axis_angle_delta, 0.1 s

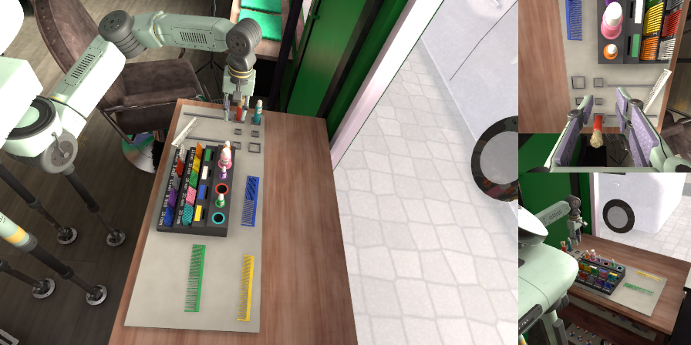R 683 211 173, 0 -1 -100, -100 -1 0, 37. Base. Camera 683 -438 798, 11 57 -81, 99 4 16

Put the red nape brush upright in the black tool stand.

position: 0.8 5.2 -0.1; rotation: 0.82 0.57 0.00 0.5; gripper: 4.0
base: 0.0 0.0 0.0
